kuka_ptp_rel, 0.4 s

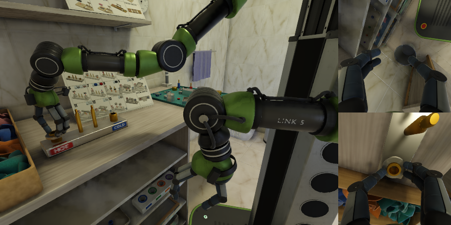R joints -34 45 52 -25 -66 -138, 677 135 72, -1 1 -100, -100 7 1, 36, tips 0 -27 144, 12 26 146, -12 26 146. L joints 0 -44 136 0 -110 0, 210 221 -28, 38 -1 -93, -93 0 -38, 60, tips 0 39 145, 12 -38 146, -12 -38 146. Torso joints 607. Base. Camera 190 518 314, 21 -91 -36, -98 -22 -2

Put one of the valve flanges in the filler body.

R: PTP_REL {A1 -0.04, A2 0.19, A3 -2.08, A4 -0.40, A5 1.69, A6 0.94}
R: GRIP(20.9)
L: GRIP(60.5)
